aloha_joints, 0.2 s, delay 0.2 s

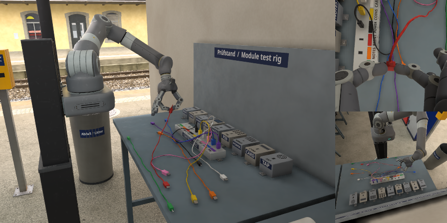R joints -73 62 -57 102 -131 -68 27, 508 161 141, -7 -47 -88, -100 4 5, 11, tips 0 -19 157, 30 95 176, 0 15 159, -30 95 176. Torso joints 908. Base. Camera -35 -1163 554, 35 89 -28, 93 -38 -3
[-1.275, 1.091, -0.995, 1.779, -2.278, -1.188, 0.467, 0.07, 0.000, -0.019, 0.157, 0.030, 0.095, 0.176, 0.000, 0.015, 0.159, -0.030, 0.095, 0.176, 0.908, 0.000, 0.000, 0.000]

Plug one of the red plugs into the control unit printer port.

[-1.145, 1.417, -1.049, 1.460, -2.390, -1.365, 0.667, 0.00, 0.000, 0.001, 0.144, 0.030, 0.094, 0.176, 0.000, -0.016, 0.136, -0.030, 0.094, 0.176, 0.908, 0.000, 0.000, 0.000]
